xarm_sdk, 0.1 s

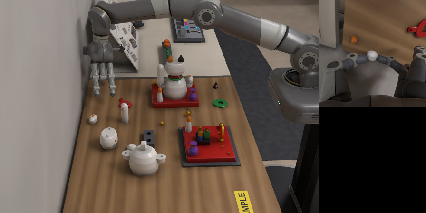R 839 -149 50, 13 6 -99, -32 95 2, 24, tips 0 -26 158, 30 115 165, 0 21 160, -30 111 168. Base. Camera 647 1365 904, -3 -84 -54, -100 4 0
arm.set_servo_cartesian([838.9, -148.9, 50.1, 179.1, 8.2, -161.6])
arm.set_gripper_position(133)
arm.move_thumb(0.0, -26.0, 157.9)
arm.move_index(30.3, 114.9, 165.2)
arm.move_middle(0.0, 21.1, 160.3)
arm.move_ring(-30.3, 111.0, 168.1)
base.move(0.0, 0.0, 0.0)

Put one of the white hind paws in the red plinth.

arm.set_servo_cartesian([824.9, -115.0, 83.1, 178.9, 8.0, -157.8])
arm.set_gripper_position(50)
arm.move_thumb(0.0, -19.5, 155.4)
arm.move_index(30.3, 109.5, 168.6)
arm.move_middle(0.0, 12.1, 156.6)
arm.move_ring(-30.3, 112.0, 167.1)
